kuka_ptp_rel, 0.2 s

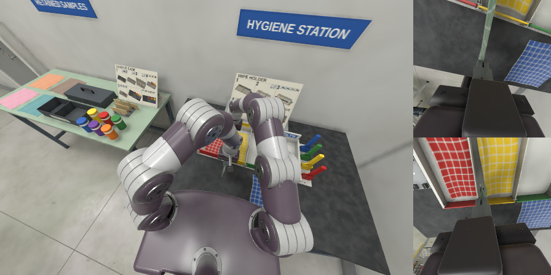R joints -16 58 -4 80 0 46 20, 542 -55 181, -1 0 -100, -8 -100 0, 2. L joints -40 19 40 93 -1 29 36, 342 -42 182, 0 1 -100, -8 -100 -1, 2. Torso joints 826. Base. Camera 14 12 865, 57 9 -82, 16 -99 0

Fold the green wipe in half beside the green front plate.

R: PTP_REL {A1 -0.06, A2 -0.21, A3 0.05, A4 0.27, A5 -0.04, A6 -0.15, A7 0.09}
R: GRIP(0.0)
L: PTP_REL {A1 -0.06, A2 -0.20, A3 0.07, A4 0.20, A5 -0.04, A6 -0.12, A7 0.09}
L: GRIP(0.0)
SET_base({forward 25.4, left -55.5, turn_left -1.10})
